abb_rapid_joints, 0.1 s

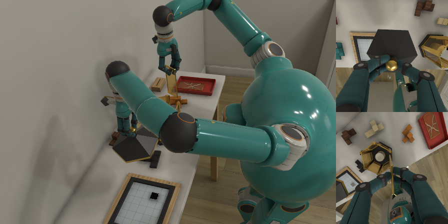R joints 129 67 -89 101 -57 97 9, 407 -170 301, -2 -3 -100, -62 -78 4, 0, tips 0 -8 145, 12 7 146, -12 7 146. L joints 124 53 -93 81 -61 91 -50, 501 132 263, 0 -1 -100, -19 -98 1, 14, tips 0 18 145, 12 -12 146, -12 -15 146. Torso joints 478. Base. Camera 191 852 984, 18 -74 -65, -98 -15 -10
T_ROB_R: MoveAbsJ [128.8,66.9,-88.8,100.7,-56.8,96.7,8.8], vmax, fine, tool0;
T_ROB_R: g_MoveTo 0.0;
T_ROB_R: Set_thumb [0.0,-8.2,144.6];
T_ROB_R: Set_index [11.5,7.0,146.4];
T_ROB_R: Set_middle [-11.5,7.0,146.1];
T_ROB_L: MoveAbsJ [123.8,53.3,-93.0,80.9,-60.8,90.9,-49.8], vmax, fine, tool0;
T_ROB_L: g_MoveTo 14.1;
T_ROB_L: Set_thumb [0.0,17.7,144.5];
T_ROB_L: Set_index [11.5,-12.2,145.9];
T_ROB_L: Set_middle [-11.5,-14.9,146.4];
Set_torso [477.7];
Set_base [0.0,0.0,0.0];

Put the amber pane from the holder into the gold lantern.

T_ROB_R: MoveAbsJ [127.8,67.0,-89.1,102.2,-57.6,95.2,9.9], vmax, fine, tool0;
T_ROB_R: Set_thumb [0.0,11.3,133.7];
T_ROB_R: Set_index [11.5,-8.8,139.1];
T_ROB_R: Set_middle [-11.5,-7.9,138.5];
T_ROB_L: MoveAbsJ [123.9,53.4,-93.0,81.0,-60.8,90.9,-49.8], vmax, fine, tool0;
T_ROB_L: g_MoveTo 0.0;
T_ROB_L: Set_thumb [0.0,-10.5,130.3];
T_ROB_L: Set_index [11.5,10.6,134.0];
T_ROB_L: Set_middle [-11.5,12.3,132.1];
Set_base [-0.1,0.1,0.0];
